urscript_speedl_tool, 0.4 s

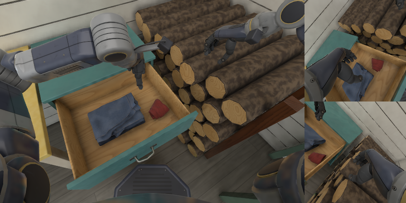R 232 355 422, -5 100 5, -65 -7 76, 43, tips 15 18 125, 21 76 125, 4 76 126, -12 77 121, -28 78 109. L -40 374 331, 11 99 -9, 1 -9 -100, 60, tips 15 -9 124, 21 -84 125, 4 -84 126, -13 -84 121, -27 -87 109. Base. Head 0 58. Camera 1312, 0 85 53, 100 0 0

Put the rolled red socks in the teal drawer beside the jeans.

halt
